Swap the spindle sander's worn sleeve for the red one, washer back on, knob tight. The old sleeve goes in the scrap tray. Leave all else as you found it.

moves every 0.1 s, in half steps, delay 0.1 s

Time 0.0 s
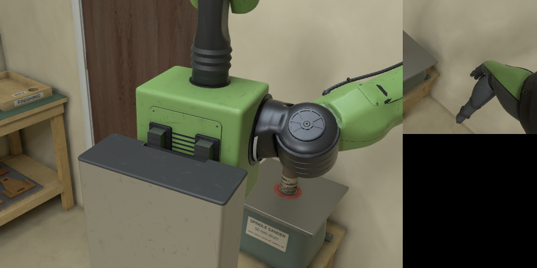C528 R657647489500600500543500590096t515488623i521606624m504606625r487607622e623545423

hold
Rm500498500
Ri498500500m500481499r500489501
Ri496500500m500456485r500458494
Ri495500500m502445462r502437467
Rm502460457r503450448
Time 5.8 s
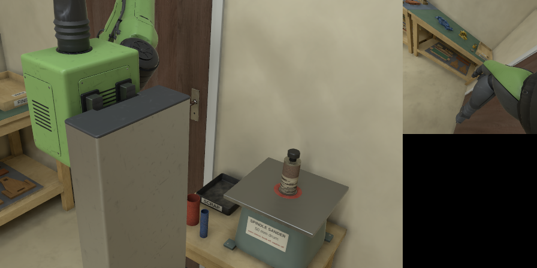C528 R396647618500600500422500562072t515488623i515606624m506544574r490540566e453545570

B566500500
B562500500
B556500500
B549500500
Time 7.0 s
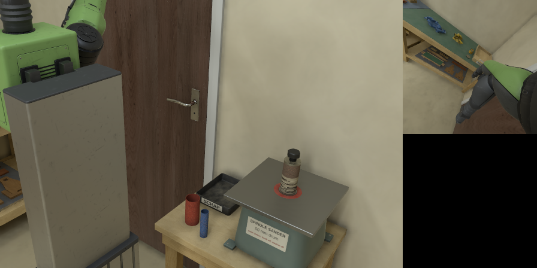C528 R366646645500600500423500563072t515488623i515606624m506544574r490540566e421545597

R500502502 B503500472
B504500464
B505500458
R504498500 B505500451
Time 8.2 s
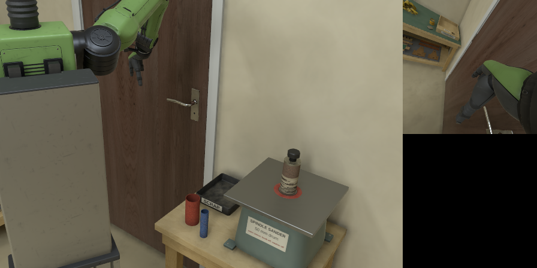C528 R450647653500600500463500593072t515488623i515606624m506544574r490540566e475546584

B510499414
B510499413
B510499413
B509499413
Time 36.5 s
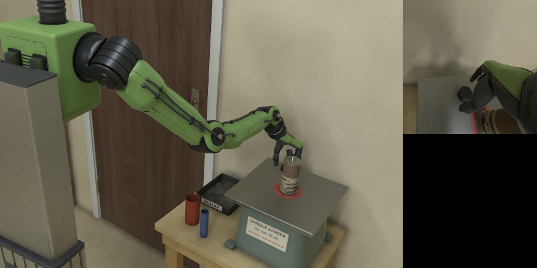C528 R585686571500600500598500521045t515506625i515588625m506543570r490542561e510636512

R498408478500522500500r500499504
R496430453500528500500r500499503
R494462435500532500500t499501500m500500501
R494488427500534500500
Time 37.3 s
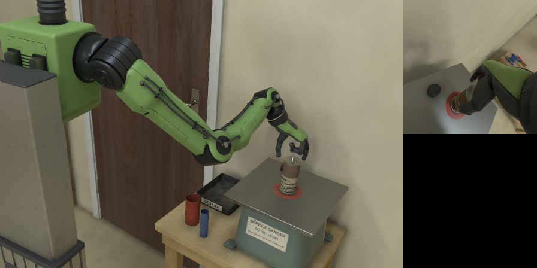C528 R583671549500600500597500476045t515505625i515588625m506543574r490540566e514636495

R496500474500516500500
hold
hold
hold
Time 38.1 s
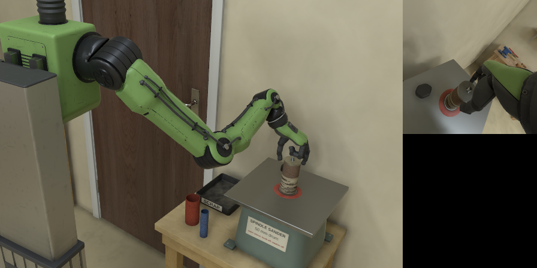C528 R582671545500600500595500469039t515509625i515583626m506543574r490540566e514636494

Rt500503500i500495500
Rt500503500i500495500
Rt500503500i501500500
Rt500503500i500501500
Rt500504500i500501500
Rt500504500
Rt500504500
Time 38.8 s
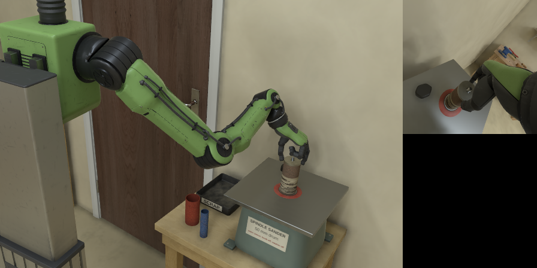C528 R582671546500600500595500469031t515516625i515582626m506543574r490540566e514636494

Rt500504500
Rt501500500i500499500
R500500500t501505499i501494499m500500499r500500499
Rt501510498i501489499m500500497r500500497
Rt500512498i501487499
R500488500500502500500m500500497r500500497
R500468500500506500500t501513498i501487498m500500497r500500497
R503454514500500500500m500500497
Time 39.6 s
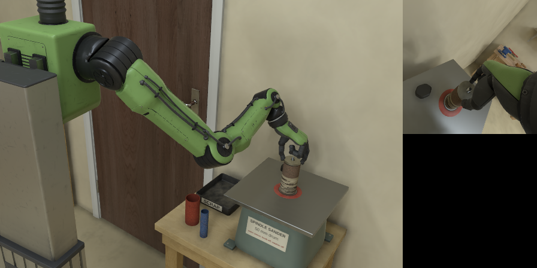C528 R583669545500600500595500468029t515518624i515579625m506543570r490540561e515635494

R505454537500484500500m500500497r500501497
R504470565500466502500
R508486591500452500500t501514498m500500497r500501497
R509514599500448500500
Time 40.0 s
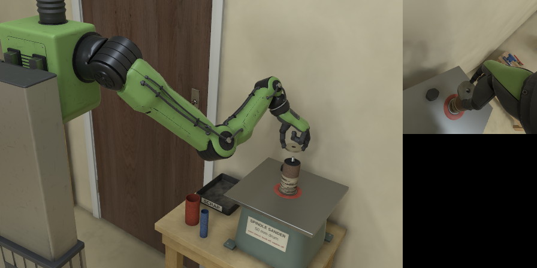C528 R584662558500600500599500488029t515517624i515579625m506543566r490541558e516633503

R508546591500452500500m500500497r500501498
R504574565500464500500
R501590530502476498500
R499588508502486498500i501487499m500501499r500501499
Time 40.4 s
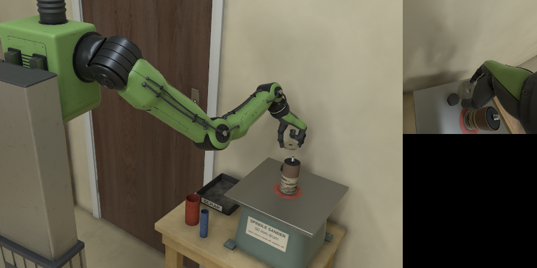C528 R586676571500600499599501515029t515518624i515579625m506543564r490542556e512634512

R498566498502492498500
R498538498
R498516498500498500500
hold
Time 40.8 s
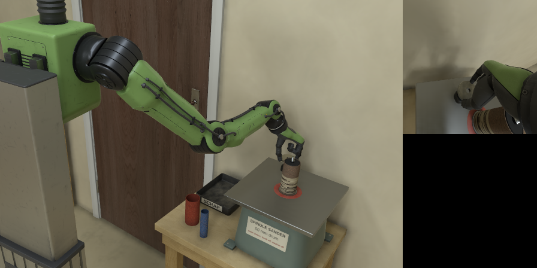C528 R585686571500600500598500519029t515518624i515580625m506544563r490543556e511636511

hold
hold
R498514498
R498526498500498500500
R498530500500496500500
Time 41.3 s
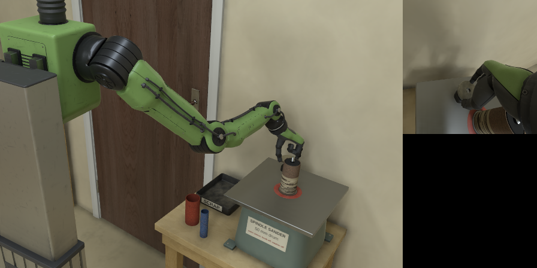C528 R585687571500600500598500520029t515518624i515580625m506544563r490543555e510636512

R500524500500496498500
R498514500
hold
R498498502500500500500
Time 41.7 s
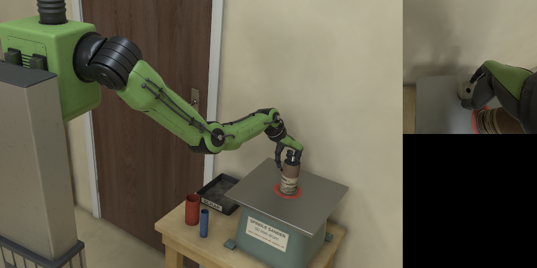C528 R585692571500600500598500522029t515518624i515580625m506544563r490543555e510637512

hold
R500500502t500510499i501490499m500501500
R500500500t500503500i500497500m500501500
R500498500t500499500i500501500m500499500
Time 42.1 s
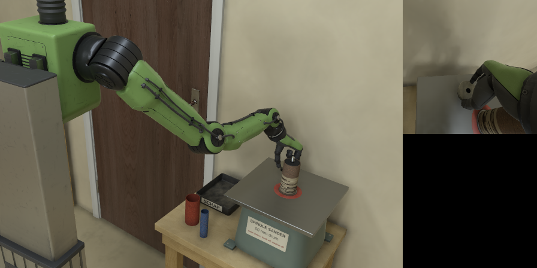C528 R585692571500600500598500522030t515517624i515580625m506545563r490543555e510636512

Rt500498500i500502500m500499500
Rt500497500i500503500
Rt500496500i500504500
R500496500t500490500i500507500m500499505r500498504
R498480500500502500500i500505500m500500506r500499505
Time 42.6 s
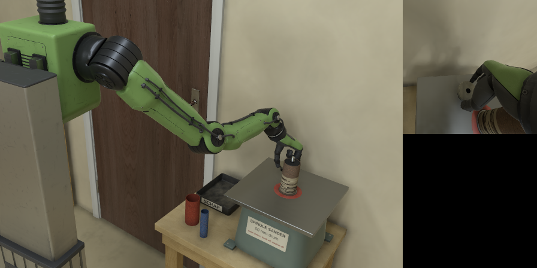C528 R585691571500600500598500522038t515511625i515586626m506544564r490543556e510636512

R498462498500506500500m500501507r500499505
R498438496500510500500m500500506r500499506
R499424488500514500500m500500505r500499505
R497432468500522500500r500499504
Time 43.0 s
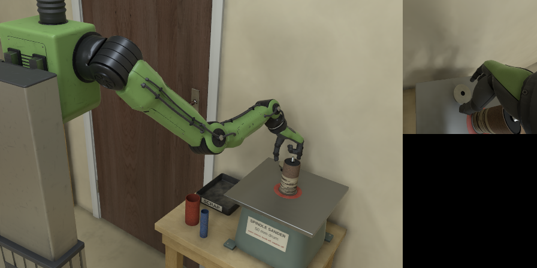C528 R585680570501600500599499515046t515505625i515588626m506544573r490541564e511636510

R495456445500528502500
R494482433500532502500
R494496431500532500500
R494502433500532500500
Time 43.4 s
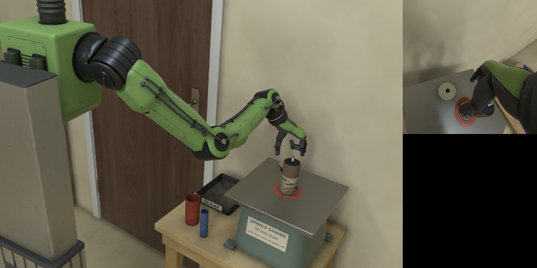C528 R584674557500600500600500493046t515505625i515588626m506544574r490540566e513637501

R496502435498534500500
R495502447498530502500
R497502462498522500500
R498500480500512500500
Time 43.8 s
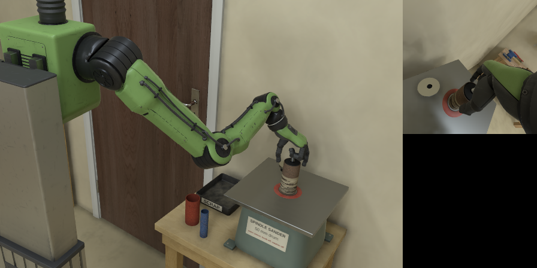C528 R583674546500600500596500473046t515505625i515588626m506544574r490540566e514637494

hold
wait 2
Rt500504500i500496500
hold
Ri500496500
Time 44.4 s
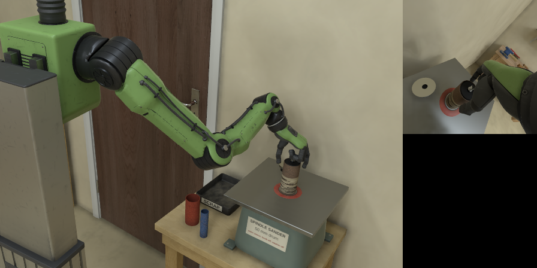C528 R583674545500600500596500471043t515507625i515586626m506544574r490540566e514637493

Rt500503500i500496500
Rt500503500i500496500
Rt500503500i500495500
Rt500503500i500495500
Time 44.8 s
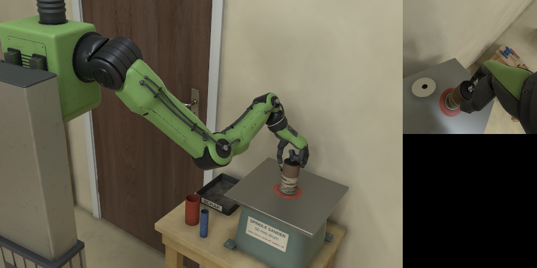C528 R583674545500600500596500471036t515511625i515580626m506544574r490540566e514637493

Rt500503500i500495500
Rt500504500i500501500
Rt501502500i501497500
Rt501508499i501489498m500500498r500500498
Rt501514498i502482497m500500497r500500497
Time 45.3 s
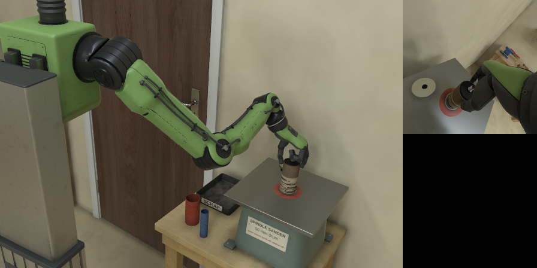C528 R583674545500600500596500471034t515513625i515580626m506544574r490540566e514637493

R500488500500502500500t501516498i502482497m500500497
R500466502500506500500t501518498i502481497m500500497r500500497
R500436502500510500500m500500497r500500497
R498412502500514500500t501518497m500500497
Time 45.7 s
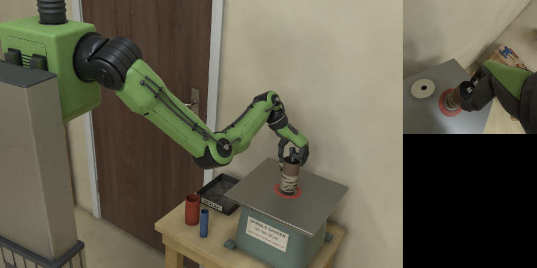C528 R583670545500600500595500468032t515514624i515577625m506544570r490540562e515635495

R498402502500512500500m500500497r500501497
R500402500500510500500
R500410500m500500497r500501497
R498418500
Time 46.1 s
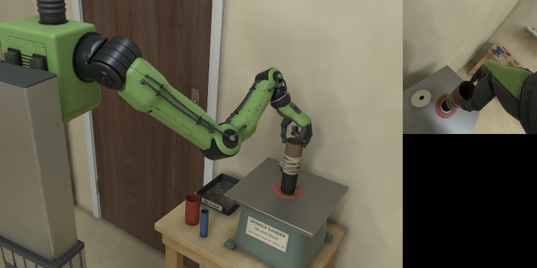C528 R583650546501600500592500461032t515514624i515577625m507544566r490541558e521629498

R491430507498494500500
R480440520498482500500m500501498r500501499
R464460539498472500500
R449484554500466500500
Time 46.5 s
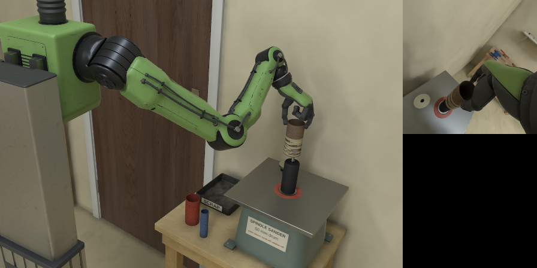C528 R580636548501600499595499468032t515514624i515577625m507545563r490542557e522626502

R438510567500460502500
R433530572500454502500
R429540576500450500500
R427544578502448500500
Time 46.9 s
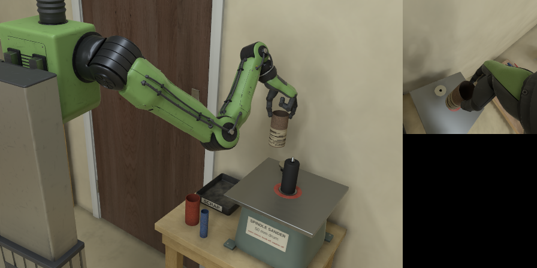C528 R567639562500600499600500498032t515514624i515577625m507545563r490543556e515633507

R427546580502448500500
R427546580500448500500
R427546580500450502500
R427546580500452502500
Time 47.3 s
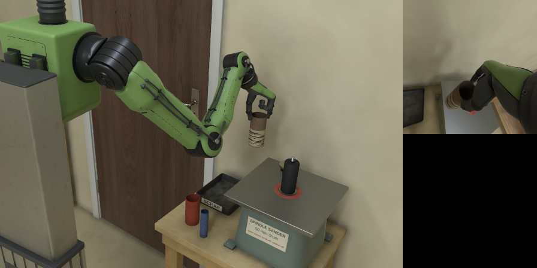C528 R553649578501600499593500536032t515514624i515577625m507545563r490543556e503641514

R429552578502454500500
R431558574502456500500
R436568567502462500500
R445580557500468500500
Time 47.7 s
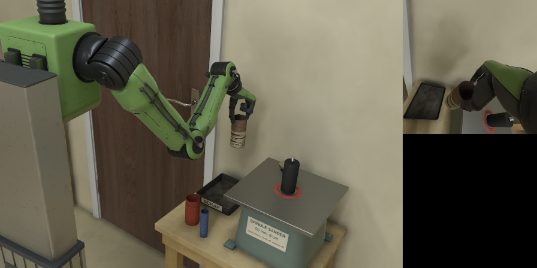C528 R539660594500600500577500564032t515514624i515577625m507545563r490543556e491647520

R456594546500474500500
R467602535502480500500
R478608520502488500500
R489612509500492500500
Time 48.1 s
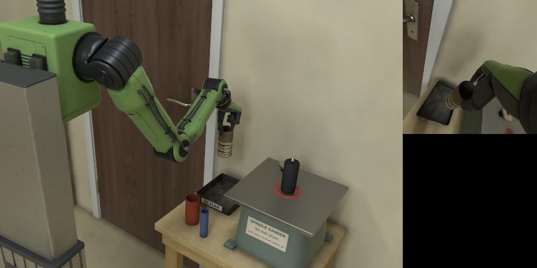C528 R531680603500600500565500576032t515514624i515577625m507545563r490543556e482650520

R496614504500494500500
R500616500
R502612498502498500500
R502606498
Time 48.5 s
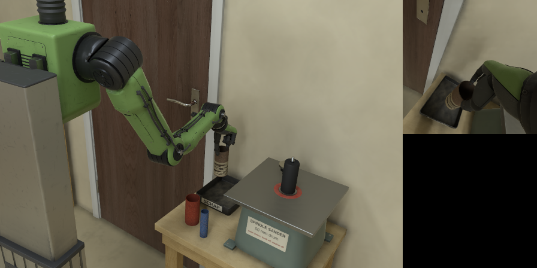C528 R530704604500600499561501579032t515514624i515577625m507545563r490543556e480651520

R502588498502498500500
R502564498
R502538498
R502514498500500500500
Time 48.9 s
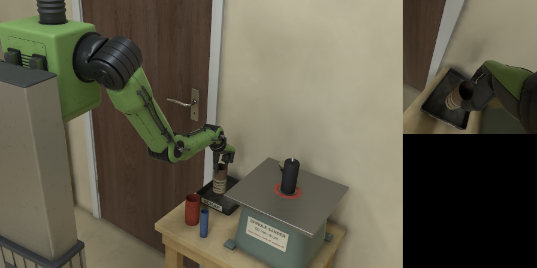C528 R530720604500600500560500580032t515514624i515577625m507545563r490543556e481650523

hold
hold
hold
R500516500
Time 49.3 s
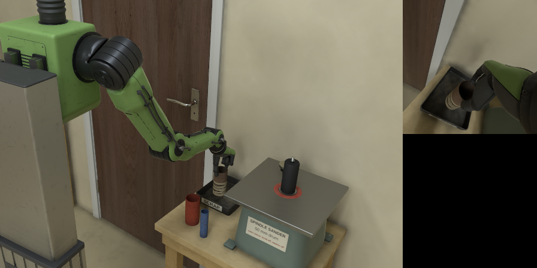C528 R530721604500600500560500580032t515514624i515577625m507545563r490543556e481650523

R500530500
R500538500500498500500
R500536502
R500532500
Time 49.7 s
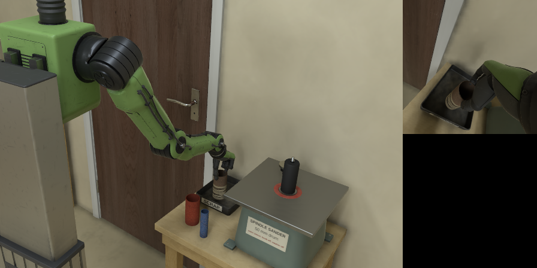C528 R530727603500600500560500580032t515514624i515577625m507545563r490543556e483647527

R500524500502500498500
hold
hold
hold
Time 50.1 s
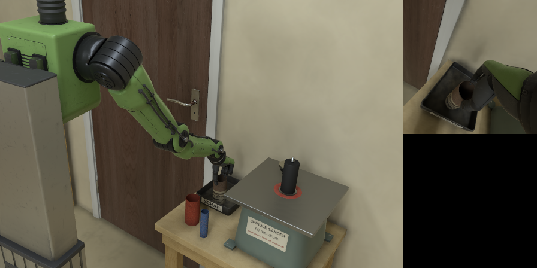C528 R530731604500600501560499580032t515514624i515577625m507545563r490543556e484645529

hold
Rt500513499i501486498
Rt500505500i500495500
Rt500499500i500501500
Rt500498500i500502500
Rt500497500i500503500
R500496500t500496500i500504500
R500480500t500490500i500512500m500499505r500499504
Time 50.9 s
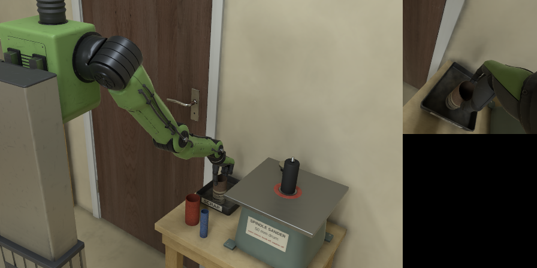C528 R530731603500600501560499580037t515511624i514580626m507545563r490543556e484646529

R496466496t500490500i500512500m500499506r500498506
R480462476498500500500t500493500m500500506r500498507
R460470454t500498500m500500506r500499505
R442484433500496500500m500499505r500500504
